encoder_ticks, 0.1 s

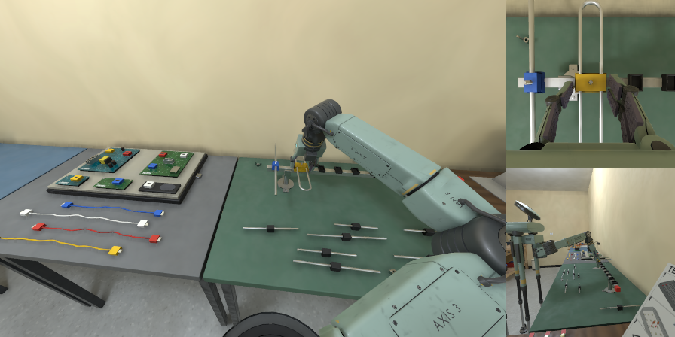R joints 59 101 -74 103 -90 84 39, 794 -37 116, 39 5 -92, 13 -99 0, 59. Torso joints 607. Base. Camera 240 21 500, 77 19 -61, 24 -97 0
2720,3202,1203,3221,1027,3006,2488,59,607,0,0,2048

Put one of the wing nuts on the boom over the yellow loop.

2722,3203,1206,3221,1030,3008,2487,37,607,0,0,2048
